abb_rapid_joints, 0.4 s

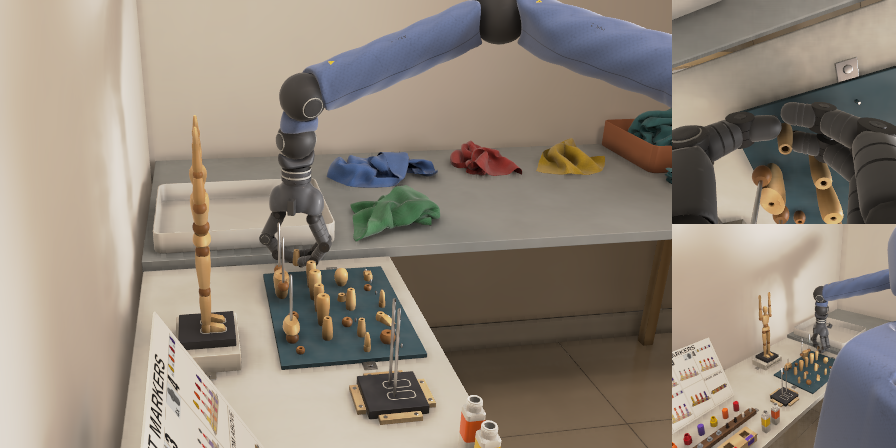R joints 106 33 -124 79 -67 18 -49, 909 -318 30, 0 0 -100, -100 -8 0, 3, tips 0 -14 158, 15 6 159, -15 16 160. Torso joints 566. Camera 471 1027 709, 23 -89 -39, -97 -26 2
MoveAbsJ [105.6,32.9,-124.1,78.5,-67.3,17.6,-49.4], vmax, fine, tool0;
g_MoveTo 2.9;
Set_thumb [0.0,-14.4,158.2];
Set_index [15.2,6.4,158.9];
Set_middle [-15.2,15.7,160.2];
Set_torso [565.5];

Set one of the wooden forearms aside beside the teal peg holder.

MoveAbsJ [103.6,28.2,-124.7,70.5,-66.4,19.9,-51.5], vmax, fine, tool0;
g_MoveTo 0.0;
Set_thumb [0.0,-12.6,156.9];
Set_index [15.2,7.0,158.9];
Set_middle [-15.2,12.0,158.8];
